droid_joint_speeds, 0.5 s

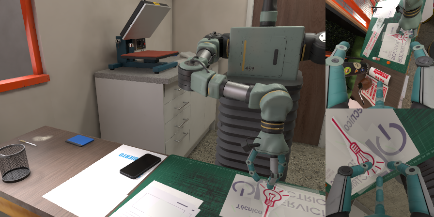R joints 79 1 -95 82 102 -95 -87, 496 92 28, 12 4 -99, -94 -32 -13, 41, tips 0 -28 147, 25 14 146, -24 14 147. L joints 51 72 -29 120 -113 81 -123, 495 302 277, 56 -48 -68, -74 -65 -15, 142, tips 0 82 147, 71 -41 147, -71 -41 147. Torso joints 311. Camera 1179 103 460, -84 -44 -32, -46 89 -2

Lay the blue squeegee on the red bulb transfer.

[0.21, 0.10, -0.12, 0.42, 0.08, -0.11, 0.60, 0.76, 0.000, 0.008, -0.001, -0.008, -0.005, -0.002, 0.009, -0.005, -0.002, 0.00, 0.00, 0.00, 0.00, 0.00, 0.00, 0.00, 0.00, 0.000, 0.000, 0.000, 0.000, 0.000, 0.000, 0.000, 0.000, 0.000, 0.000]
